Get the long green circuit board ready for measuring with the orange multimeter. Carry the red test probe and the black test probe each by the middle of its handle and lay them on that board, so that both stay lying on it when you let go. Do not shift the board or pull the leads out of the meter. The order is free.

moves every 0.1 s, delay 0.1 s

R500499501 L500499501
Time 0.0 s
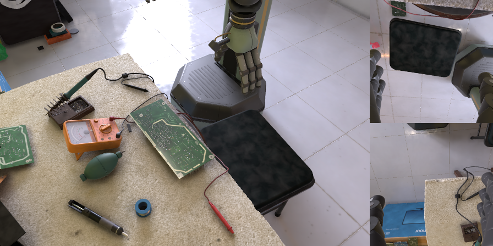C549 R462621516500600500553500415126t500425645i523574647m500574647r477574647e426518571 L532631412500600501447499585126t500576645i523426647m500426647r477426647e573598486

R498499508 L495502506500507500500t500496500i500504500m500504500r500504500
R495499519 L487507513501517501500t500493500i500508500m500508500r500508500
R492500531 L480511518502525501500t500490500i500510500m500510500r500510500
R489500540 L477512520502531500500t500489500i500510500m500510500r500510500
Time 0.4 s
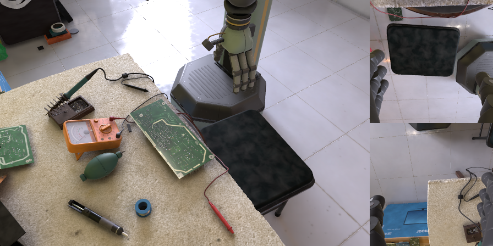C549 R460621523500600500553500415126t500425645i523574647m500574647r477574647e423518578 L527634417499600503467497594117t500569645i523434647m500434647r477434647e570600489

R487500546 L478512520502534500500t500491500i500510500m500510500r500510500
R486499549e486496545 L479511518503534500500t500493500i500510500m500510500r500510500
R486499550e488494548 L480510517503534500500t500494500i500511500m500511500r500511500
R486499551e490495552 L481510516503534500500t500494500i500511500m500511500r500511500
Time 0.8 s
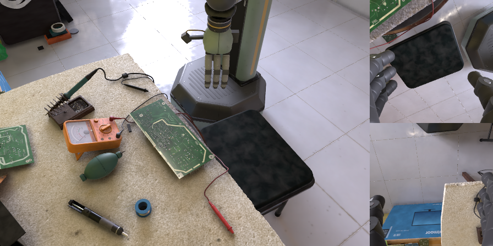C549 R454621544500600500553500415126t500425645i523574647m500574647r477574647e417517597 L518640424502600506517493598095t500559646i523447647m500447647r477447647e565601494

R487499548e494496550 L482510516503534500500t500493499i500511500m500511500r500511500
R489500544 L483510516503534499500t500492499i500511500m500511500r500511500
R491500536 L483509515502533499500t500491500i500511500m500511500r500511500
R493499528 L483509514502533498500t500491500i500512500m500512500r500512500
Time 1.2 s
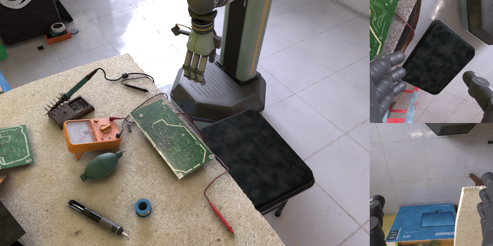C549 R449621562500600500553500415126t500425645i523574647m500574647r477574647e416516618 L511644431508599508563489577073t500551645i523460647m500460647r477460647e561601497

R495499517 L484509514502533498500t500490500i500512500m500512500r500512500
R498500507 L484509514502534498500t500490500i500505500m500505500r500505500
L484509514501534498500t500490500i500505500m500505500r500505500
R501499500 L484509513501534498500t500490500
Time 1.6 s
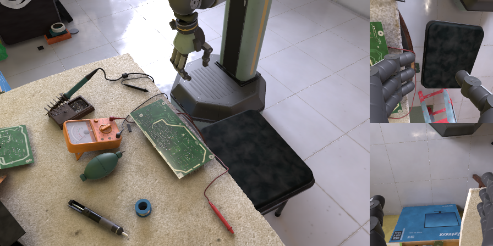C549 R448622567500600500553500415126t500425645i523574647m500574647r477574647e417516623 L503648437515599505592485536053t500540645i523470647m500470647r477470647e559601497

L485509514501534497500t500489500
L485508514500533497500t500491498i500506499m500506499r500506499
L485508514500534498500t500499500i500501500m500501500r500501500
L485509515500534498500t500498500i500499500m500499500r500499500
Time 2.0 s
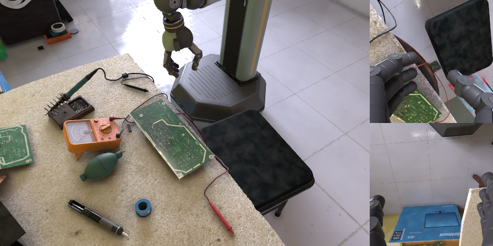C549 R448621567500600500553500415126t500425645i523574647m500574647r477574647e417516623 L497652443520598496597480486039t500531645i523474647m500474647r477474647e559601497

L485509515499534497500
L485509514499533497500
L484509515499534498500
L484509515499534498500
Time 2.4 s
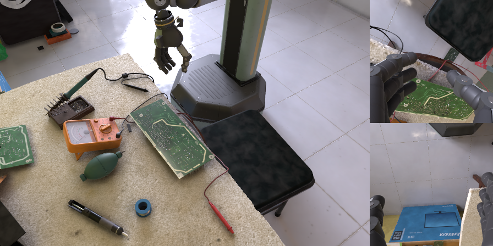C549 R448621567500600500553500415126t500425645i523574647m500574647r477574647e417516623 L490657449519597485577476441040t500530645i523472647m500472647r477472647e561601494

L485510515498534498500
L484510516498534499500
L484510516498533499500
L483511516498534499500
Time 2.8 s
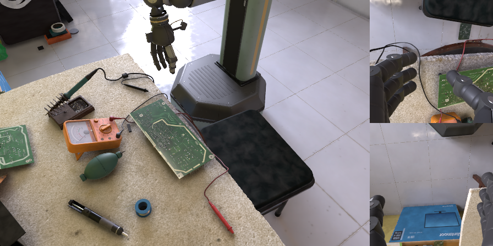C549 R448621567500600500553500415126t500425645i523574647m500574647r477574647e417516623 L483661456511596473537471412040t500530645i523472647m500472647r477472647e563600489

L482512516498534500500
L482514516498534500500
L480516518498534501500
L480517519498533501500
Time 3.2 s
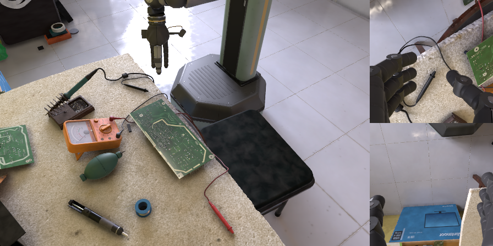C549 R448621567500600500553500415126t500425645i523574647m500574647r477574647e417516623 L474668463497595468489467406040t500530645i523472647m500472647r477472647e562596477

L482517518498528501500
L484516515499518501500
L489511510500509501500
hold
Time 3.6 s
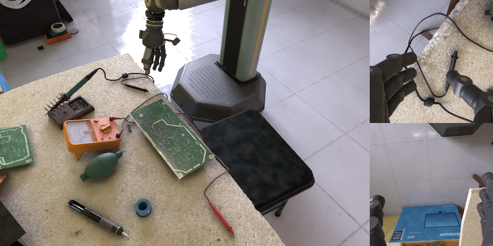C549 R448621567500600500553500415126t500425645i523574647m500574647r477574647e417516623 L467675469486594468462465414040t500530645i523472647m500472647r477472647e556591469

L500500501
hold
hold
hold
hold
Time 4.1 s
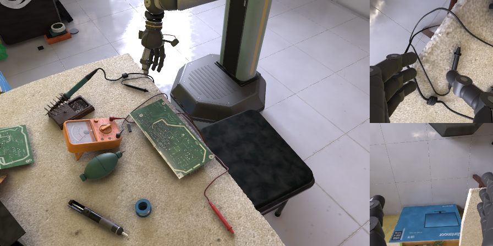C549 R448621567500600500553500415126t500425645i523574647m500574647r477574647e417516623 L467675469486594468462465414040t500530645i523472647m500472647r477472647e556591469

L501498501
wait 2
Lt500503500i500502500m500502500r500502500
Lt500510500i500511501m500511501r500511501
Lt500509500i500517496m500517496r500517496
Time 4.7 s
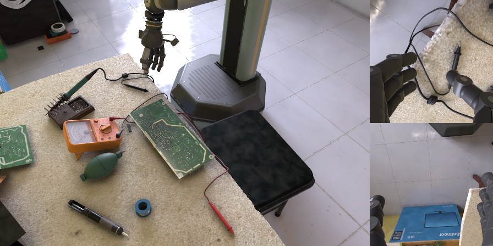C549 R448621567500600500553500415126t500425645i523574647m500574647r477574647e417516623 L467675469486594468462465414040t500531645i523473647m500473647r477473647e556591469

Li500518495m500518495r500518495
Li500518494m500518494r500518494
Li500515495m500515495r500515495
hold
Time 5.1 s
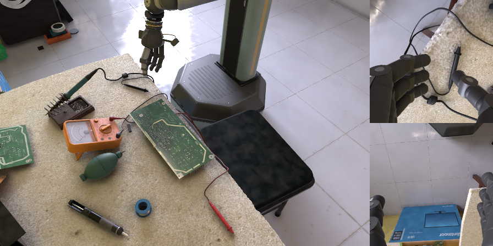C549 R448621567500600500553500415126t500425645i523574647m500574647r477574647e417516623 L467675469486594468462465414026t500538645i523495642m500495642r477495642e556591469

hold
hold
hold
L494504495
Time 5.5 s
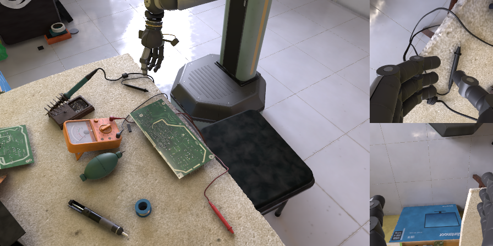C549 R448621567500600500553500415126t500425645i523574647m500574647r477574647e417516623 L467675469486594468462465414019t500539645i523502639m500502639r477502639e556591469

L486509490
L480512486500501500500
L478515485
L482516487500501500500
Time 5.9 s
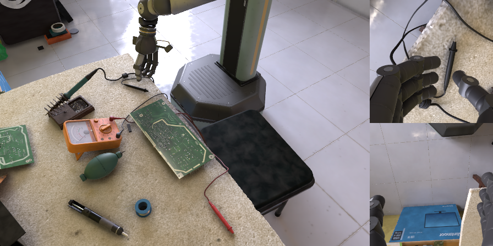C549 R448621567500600500553500415126t500425645i523574647m500574647r477574647e417516623 L459680464486594468462466414019t500539645i523502639m500502639r477502639e547589469

L488516489
L494514492
L497509495
L500505498
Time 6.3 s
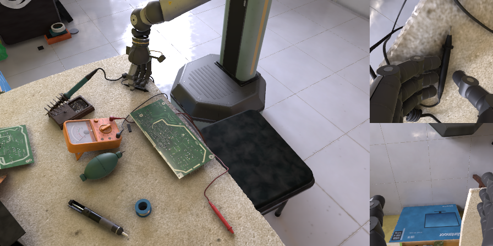C549 R448621567500600500553500415126t500425645i523574647m500574647r477574647e417516623 L455686460486594468461466415019t500539645i523502639m500502639r477502639e540588470

hold
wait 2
Lt500491500i500498501m500499501r500499501
Lt500494502i500498502m500498502
Lt500495502i500497502r500498501
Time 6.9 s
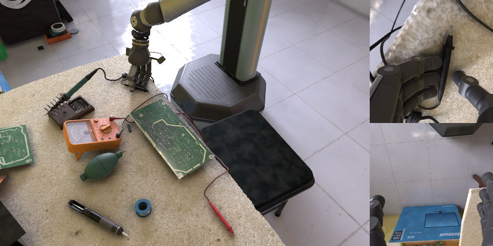C549 R448621567500600500553500415126t500425645i523574647m500574647r477574647e417516623 L455687460486594468461465415015t500536645i523503638m500503639r477503639e540588471

Lt500494502m500497502r500498502
Lt500492501
Lt500491500i500497503
Lt500490499r500498501
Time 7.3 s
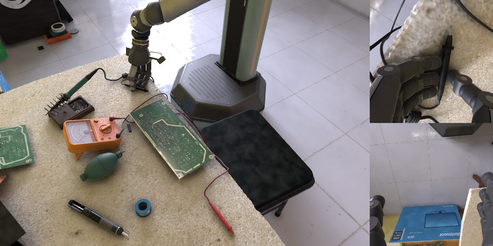C549 R448621567500600500553500415126t500425645i523574647m500574647r477574647e417516623 L455686460486594468461465415009t500529647i523502639m500502639r477502639e540588470

hold
Lt500490499i500500499m500501499r500501499
Lt500490498r500502498
Lm500503498
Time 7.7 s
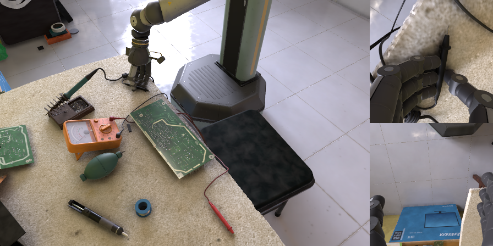C549 R448621567500600500553500415126t500425645i523574647m500574647r477574647e417516623 L455686460486594468461465415005t500525647i523502640m500502639r477502640e540588470

Lm500503498r500503498
Lm500504498r500503498
L502501501i500501499r500504498
L502499501
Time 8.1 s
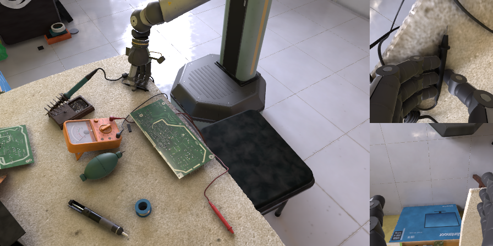C549 R448621567500600500553500415126t500425645i523574647m500574647r477574647e417516623 L455686460486594468461465415004t500524647i523501639m500502639r477503638e540588470

hold
L502498501m500500501r500499501
L502494501m500499501
L501487499i500501499r500498502
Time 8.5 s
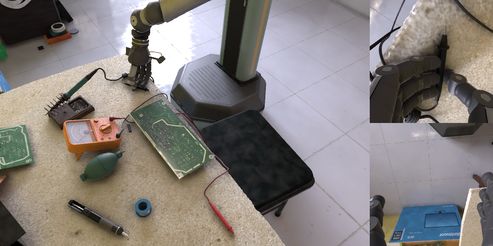C549 R448621567500600500553500415126t500425645i523574647m500574647r477574647e417516623 L455686460486594468461465415004t500524647i523501639m500502639r477502639e541588470

L502479497r500500501
L504474495i500502498m500503498r500502499e511501497
L505472491m500505497r500505497e512502497
L506475488m500507496r500506496
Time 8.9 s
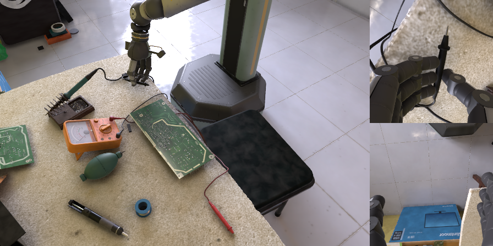C549 R448621567500600500553500415126t500425645i523574647m500574647r477574647e417516623 L456677459486594469461465415004t500523647i523501638m500501640r477500641e546588468

L505485492
hold
L501500500m500501500r500501500
hold
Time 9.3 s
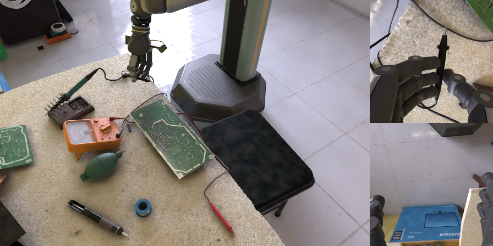C549 R448621567500600500553500415126t500425645i523574647m500574647r477574647e417516623 L457672456486594469461466415003t500523647i523501638m500502639r477502639e548588467

Li500501499
L501499500r500501499
Lm500502500r500502498
L504497493500505500500m500503499
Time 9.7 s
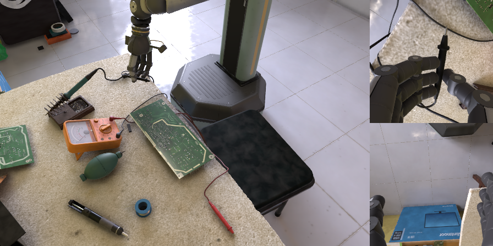C549 R448621567500600500553500415126t500425645i523574647m500574647r477574647e417516623 L457672456486594468461465415004t500523647i523500638m500501639r477501640e548588467

L510495482500513500500m500504499r500503498
L515493472500522500500
L517492468500528500500
L517492467501532501500
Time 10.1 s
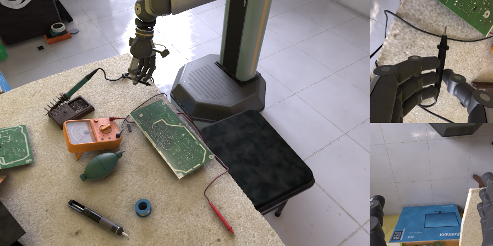C549 R448621567500600500553500415126t500425645i523574647m500574647r477574647e417516623 L461670447479594472442466426004t500523647i523500638m500501640r477502639e556582457

L516494469501532500500
L515495469500532500500
L514496471500532501500
L516498469500533501500
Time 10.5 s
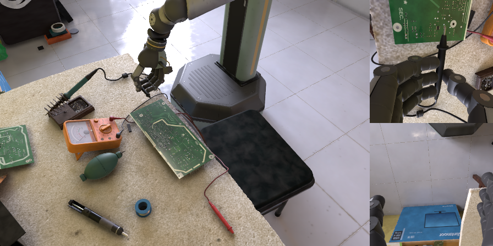C549 R448621567500600500553500415126t500425645i523574647m500574647r477574647e417516623 L467668434469594486414466461004t500523647i523500638m500501640r477502639e563572446

L516500468500533500500
L516504467500531500500
L516509466501528500500
L515515470500520500500
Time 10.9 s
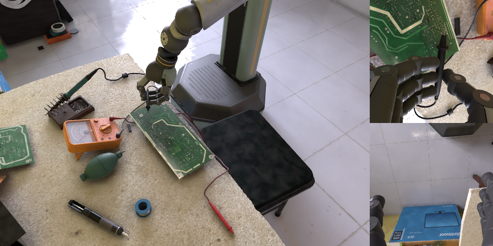C549 R448621567500600500553500415126t500425645i523574647m500574647r477574647e417516623 L474670419466594502406466505004t500523647i523500638m500501640r477502639e559565441

L510520480500509501500
L506520491
L504516497
L502509499499500500500
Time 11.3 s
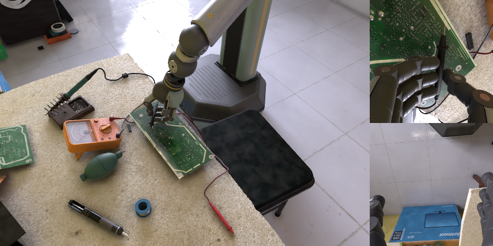C549 R448621567500600500553500415126t500425645i523574647m500574647r477574647e417516623 L478678411466594507408465517004t500523647i523500638m500501640r477502639e551567443

hold
hold
hold
L500501501
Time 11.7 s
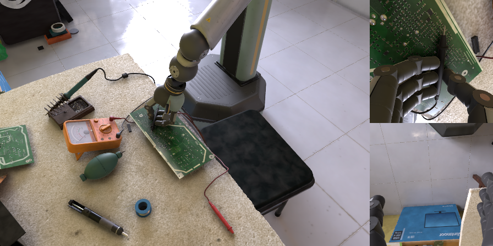C549 R448621567500600500553500415126t500425645i523574647m500574647r477574647e417516623 L478679411466594506408466517004t500523647i523501638m500501640r477502639e551567443

L500502501
L501502502m500501499r500500501
Lm500501498
Li500501499
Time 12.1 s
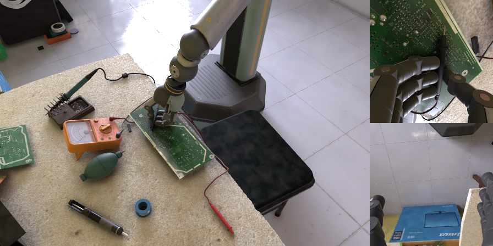C549 R448621567500600500553500415126t500425645i523574647m500574647r477574647e417516623 L478680411466594506408465517004t500523647i523501637m500501640r477502639e551567443

Lm500503498
Lt500508499i500501500m500504497
Lt500509500i500500501m500505497r500501500
L500502502t500509500m500506497
Lt500510500m500504499
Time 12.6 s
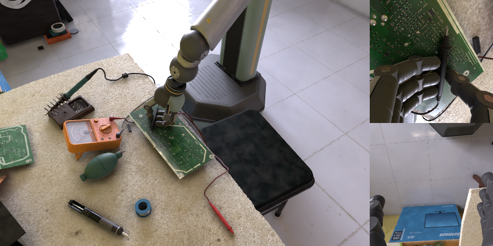C549 R448621567500600500553500415126t500425645i523574647m500574647r477574647e417516623 L478680411466594506408465517007t500530647i523502637m500505637r477504639e550567444

Lt500511500m500499502r500498501
Lt500510499i500499500m500497502r500497501
Lt500510499r500496501
hold
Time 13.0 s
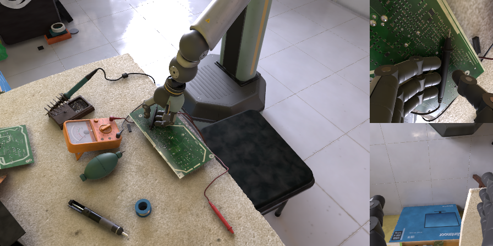C549 R448621567500600500553500415126t500425645i523574647m500574647r477574647e417516623 L478680411466594506408466517019t500541646i523502637m500504638r477503638e550568444

hold
hold
hold
L501492501
